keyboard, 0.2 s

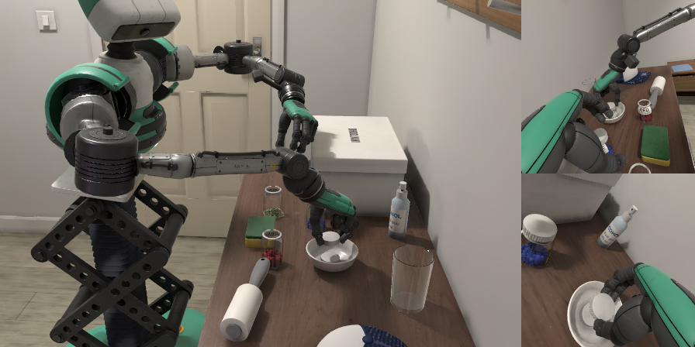R 145 572 927, 1 100 0, 94 -1 35, 33, tips 15 23 124, 24 71 125, 6 69 125, -10 43 56, -22 41 51. L 60 460 1142, -25 85 -46, -47 31 83, 57, tips 15 -11 125, 23 -82 126, 6 -83 125, -10 -40 66, -21 -39 60. Camera 639, 0 41 91, 100 1 0

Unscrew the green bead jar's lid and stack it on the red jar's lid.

R> d1 f15 s2 x15 thumb 1 -1 0
